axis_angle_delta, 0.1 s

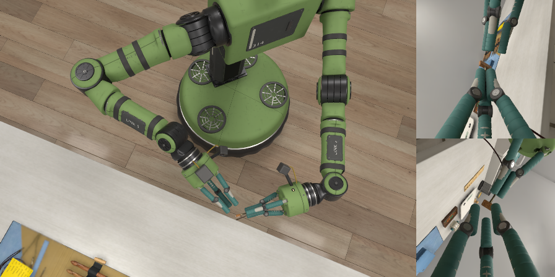R 518 -302 161, 89 32 -32, -11 85 52, 20. L 556 -260 156, -11 -99 -3, -86 11 -50, 2. Camera 559 -385 1105, -23 10 -97, 38 92 1

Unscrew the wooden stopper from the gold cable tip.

right position: 0.2 -0.4 -0.1; rotation: 0.06 -0.19 0.98 7.4
left position: 0.0 0.0 0.0; rotation: -0.93 -0.14 -0.34 0.2; gripper: 0.0
